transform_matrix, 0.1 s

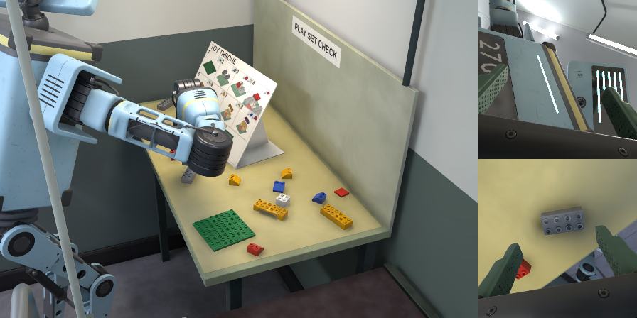R 368 -279 88, 0 4 -100, -85 -52 -2, 86. L 233 109 240, -4 -82 57, 63 42 65, 110. Base. Camera -590 -1353 987, 62 57 -54, 67 -74 0
right matrix: 0.521 -0.853 -0.002 0.368 -0.853 -0.521 0.035 -0.279 -0.031 -0.017 -0.999 0.088; gripper: 0.086
left matrix: 0.774 0.631 -0.042 0.233 -0.387 0.419 -0.822 0.109 -0.501 0.653 0.568 0.240; gripper: 0.110
base: 0.000 0.000 0.000

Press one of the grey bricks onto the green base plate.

right matrix: 0.476 -0.880 -0.003 0.362 -0.880 -0.476 -0.001 -0.284 0.000 0.003 -1.000 0.078
left matrix: 0.774 0.631 -0.042 0.233 -0.387 0.419 -0.821 0.109 -0.501 0.652 0.569 0.240
